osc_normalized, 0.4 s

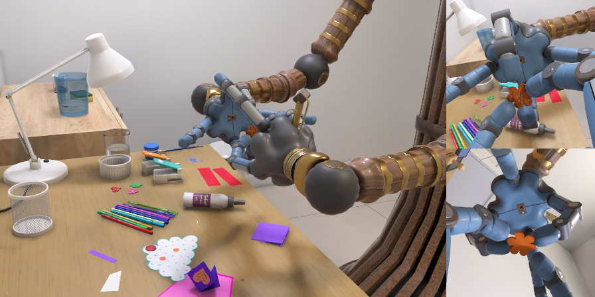R 701 141 249, 0 100 0, 8 0 100, 40, tips 0 -30 163, 143 0 160, 0 29 163, -143 0 160. L 699 135 250, 0 -100 0, -82 0 57, 24, tips 0 21 163, 139 0 162, 0 -22 162, -139 0 162. Camera 1097 954 547, -35 -87 -35, -93 37 3

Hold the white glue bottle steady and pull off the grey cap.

[-0.003, -0.307, -0.010, -0.041, 0.000, 0.011, 0.59, 0.000, 0.000, 0.000, 0.000, 0.000, 0.000, 0.000, 0.000, 0.000, 0.000, 0.000, 0.000, 0.000, 0.000, 0.000, 0.000, 0.000, 0.000, 0.76, 0.000, 0.000, 0.000, 0.000, 0.000, 0.000, 0.000, 0.000, 0.000, 0.000, 0.000, 0.000]
